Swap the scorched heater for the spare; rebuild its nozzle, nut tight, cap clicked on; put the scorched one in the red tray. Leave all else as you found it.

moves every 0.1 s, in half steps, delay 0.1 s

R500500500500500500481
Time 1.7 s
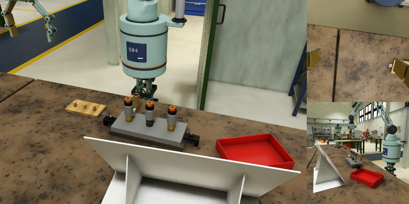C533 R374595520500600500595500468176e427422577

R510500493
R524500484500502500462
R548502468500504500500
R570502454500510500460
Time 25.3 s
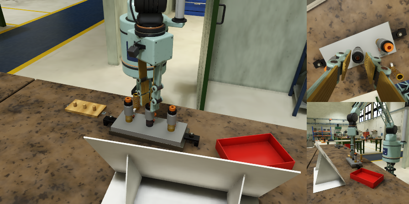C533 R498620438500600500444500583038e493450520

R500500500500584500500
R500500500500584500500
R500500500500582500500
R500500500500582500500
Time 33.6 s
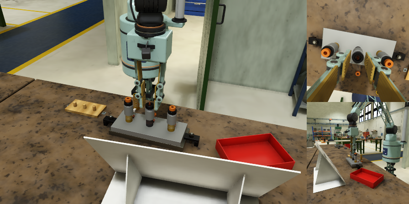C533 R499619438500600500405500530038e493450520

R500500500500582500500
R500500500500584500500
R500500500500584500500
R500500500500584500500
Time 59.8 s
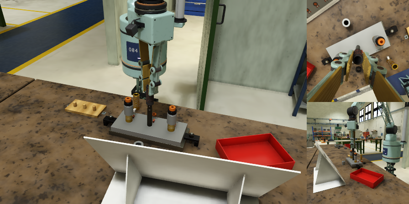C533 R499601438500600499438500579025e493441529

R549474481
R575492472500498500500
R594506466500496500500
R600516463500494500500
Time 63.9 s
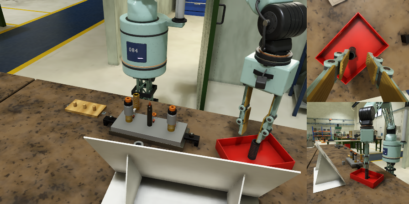C533 R577627412500600499426501567046e540486506

R410488563501496501500
R409490565504496501500
R409492565504496501500
R406494565504494501500
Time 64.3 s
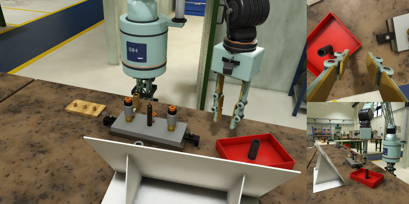C533 R556625427501600498424502565046e527465515

R406494568503494503500
R407496566504494504500
R409498565506494503500
R409498565
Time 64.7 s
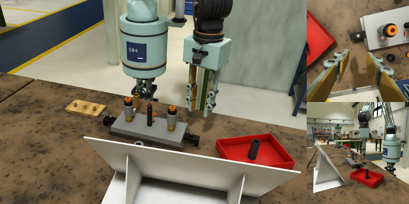C533 R537624441501600498421502561046e516454521

R406498565503496503500
R407498566503494503500
R409500565504494504500
R409502565506494503500
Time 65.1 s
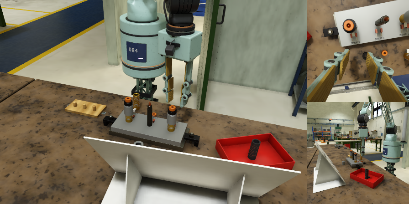C533 R518624455501600498419502558046e505445527

R409500565
R406502565503496503500
R407504563503496503500
R412506562503496503500
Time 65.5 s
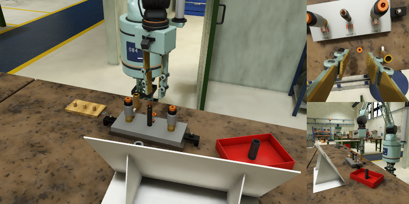C533 R499624468501600499417502555046e493439532

R419506558
R440508545503498503500
R459510530
R479508513
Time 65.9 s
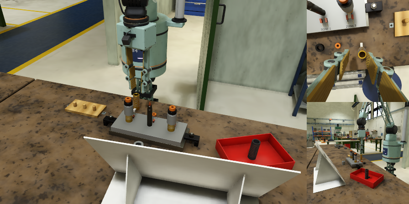C533 R486625478502600498416502554046e486437534

hold
hold
hold
R500514500501498501500
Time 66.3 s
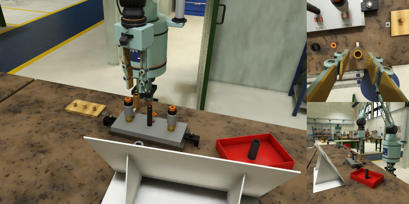C533 R484626479500600500416501554046e484437534

R500528500
R501544499
R500546500
R500540500
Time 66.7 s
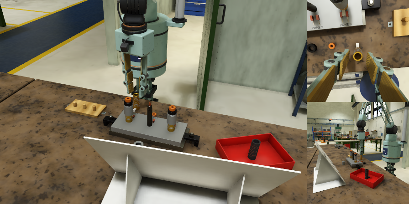C533 R484634479500600500415500553046e485442528

R500528500
R501514501
hold
hold
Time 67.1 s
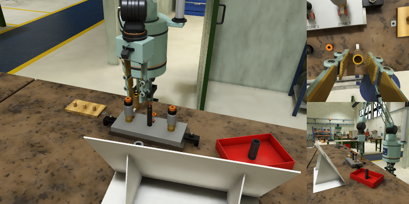C533 R485638479500600500415500553046e485445526

R499498501500498500460
R500500500500498500460
R500500500500500500460
R500500500500500500460
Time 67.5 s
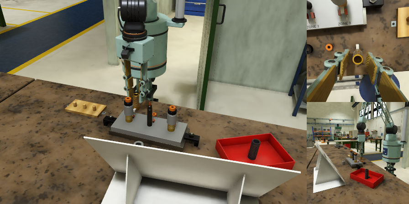C533 R485638479500600500415500553033e485445526

R499500499500500500467
hold
R500500500
hold
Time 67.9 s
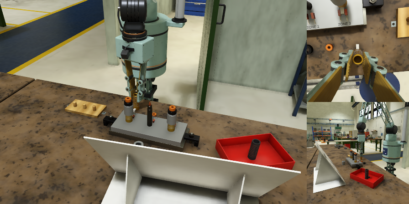C533 R484638479500600500415500553025e484445525

hold
R500482500
R501462499500506500500
R503442491500526500500
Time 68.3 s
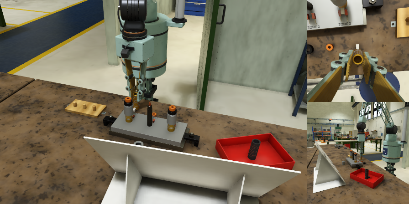C533 R484634479500600500416500554025e485442528

R505436483500550500500
R508444477503566500500
R510458476500574500500
R508470474500576500500
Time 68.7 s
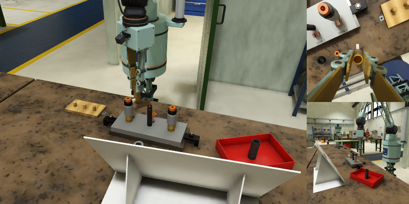C533 R486623475500600500447500585025e486436534

R508470474500574500500
R508470472500574500500
R511472472500576500500
R511474472499576499500
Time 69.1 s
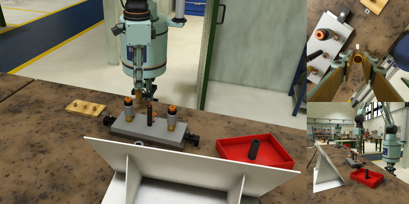C533 R488617469500600501500499600025e487435536

R511474469497576500500
R511476469499576501500
R512476467500576500500
R511476469500574500500
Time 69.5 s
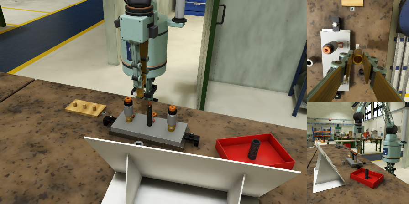C533 R490612462500600501553500585025e488435536

R511478469499574499500
R512480467497576500500
R511480466499576501500
R511480466500576500500
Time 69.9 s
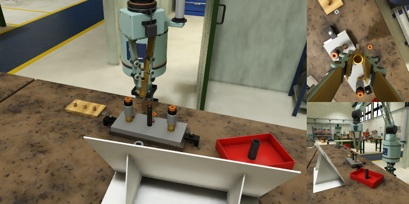C533 R492607456500600500590500543025e489436535

R511480466499574499500
R512482464499574499500
R514484466499576499500
R515484459499576501500
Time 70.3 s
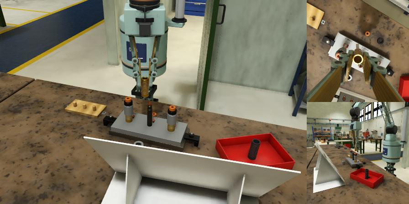C533 R495603448500600501599500489025e490437533

R516484455499572501500
R516486455499552501500
R514494460499530499500
R508498477499512499500
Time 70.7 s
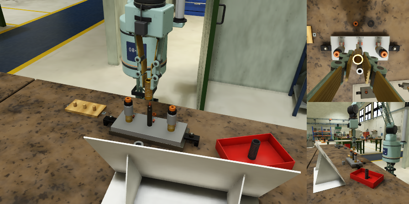C533 R498601440499600501589501454025e492440530

hold
hold
R499498501497500500500
hold
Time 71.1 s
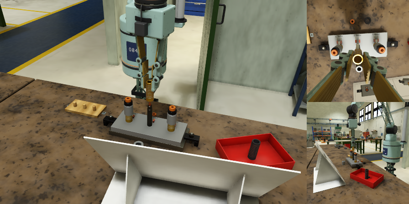C533 R498601438500600500587500451025e492441529

hold
R500512500
R500528500
R499540499
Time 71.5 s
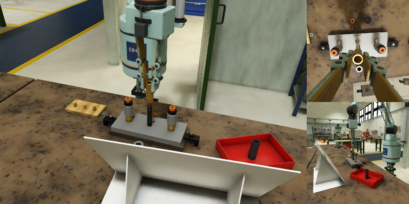C533 R498604438500600500587500451025e493443528

R499544499
R500548500
R500556500
R500558500
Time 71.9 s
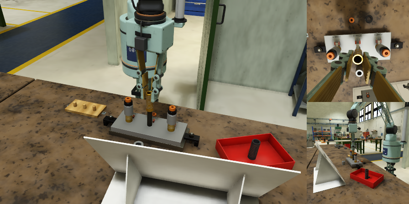C533 R498614438500600500587500451025e493448523

R500558500
R499550501
R499540501
R499530501
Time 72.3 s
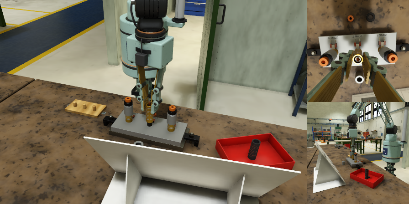C533 R498625438500600500587500451025e493453518

R500522500
R500512500
hold
hold
R500504500500502500521
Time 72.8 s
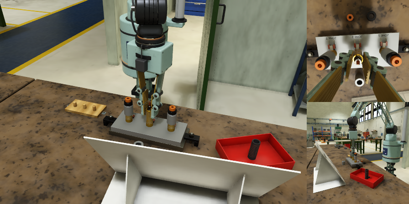C533 R498628438500600500587500451025e493455516

hold
hold
hold
hold
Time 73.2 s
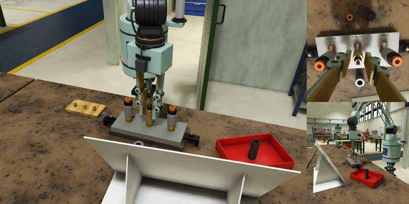C533 R498628438500600500587500450046e493455516

hold
R500490500
R500470500
R500446500
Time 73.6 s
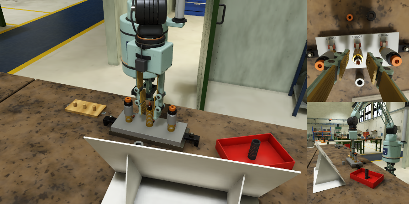C533 R498626438500600500587500450046e493454517

R499426499
R497430494501498499503
R494452486503494500500
R488488466503478500500
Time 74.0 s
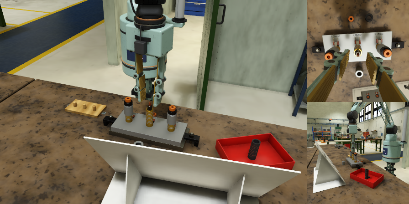C533 R498613437500600499587499451046e493448523

R482520444501456501500
R477542430500438500500
R478556425500428500500
R478562428499426499500
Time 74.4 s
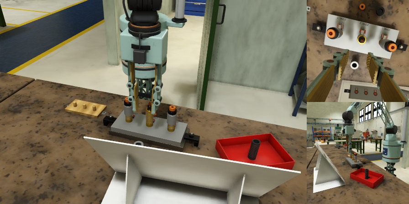C533 R494619424500600501599500490049e490458513

R478568434497426500500
R481564448496440501500
R488554466494464500500
R496536482494484500500
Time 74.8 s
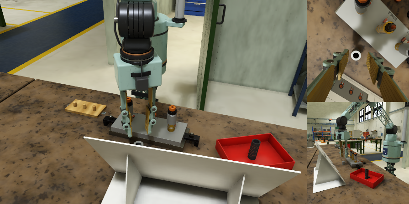C533 R490631413500600502595499531049e488472503

hold
R501504499
hold
hold
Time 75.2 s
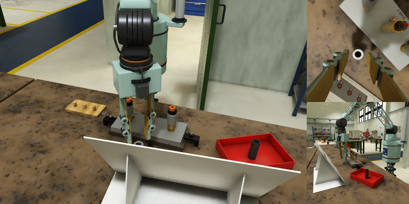C533 R490633412500600500594500533049e488473503

hold
R500512500
R500526500
R500540500
